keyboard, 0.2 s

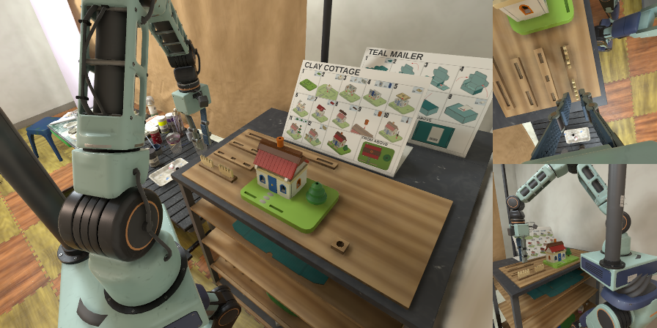R -198 474 765, 0 100 -1, -65 -1 -76, 22. Base. Camera 598, -7 61 79, 99 11 0

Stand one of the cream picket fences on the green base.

> a4 f28 w3 e1
